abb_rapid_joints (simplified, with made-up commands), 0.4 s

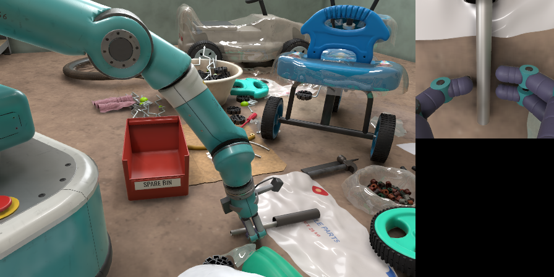R joints 41 103 42 -163 -22 -98, 463 -325 4, 25 -13 -96, -60 -80 -5, 19, tips 0 -17 108, 10 16 109, -10 16 109. Torso joints 7. Camera -53 -548 505, 75 49 -45, 55 -83 1
MoveAbsJ [40.5,103.2,42.2,-163.2,-22.4,-97.6], v10, fine, tool0;
g_MoveTo 18.7;
Set_thumb [0.0,-17.4,107.8];
Set_index [9.7,15.7,109.2];
Set_middle [-9.7,15.8,109.0];
Set_torso [6.6];

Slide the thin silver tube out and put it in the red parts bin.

MoveAbsJ [40.5,103.2,42.3,-163.2,-22.3,-97.6], v10, fine, tool0;
g_MoveTo 5.2;
Set_thumb [0.0,-11.5,107.9];
Set_index [9.7,7.6,109.2];
Set_middle [-9.7,7.7,109.0];
